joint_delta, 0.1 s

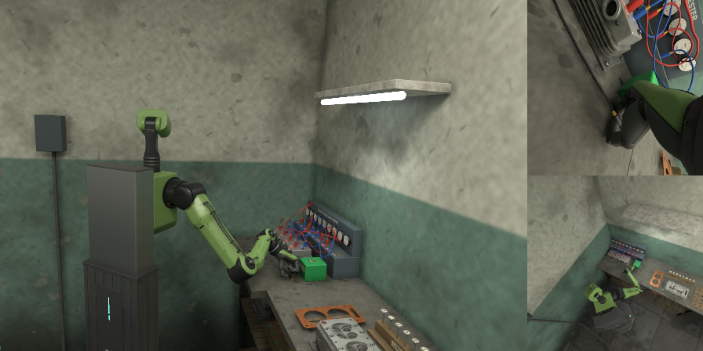R joints -2 41 106 -89 35, 415 -481 799, -27 -34 -90, 80 -60 -1, 8, tips 17 31 106, 18 64 108, 6 44 74, -10 41 66. Torso joints 666. Base. Camera -983 -956 1513, 90 41 -16, 42 -91 5

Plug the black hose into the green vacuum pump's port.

R504495496498495497t500501500i501495500m500500500r500500500 B500500500
